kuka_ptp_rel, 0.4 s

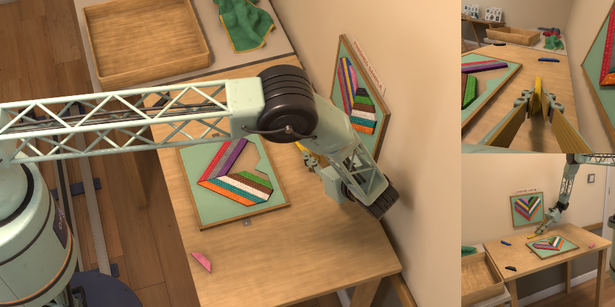R joints 12 83 71 -123 -70 26, 865 95 833, -13 84 -53, 99 16 0, 19. Torso joints 349. Camera 363 -850 2343, 15 56 -82, 95 -30 -3

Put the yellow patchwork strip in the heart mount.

PTP_REL {A1 0.23, A2 -2.47, A3 4.29, A4 1.74, A5 1.43, A6 -1.39}
GRIP(0.0)
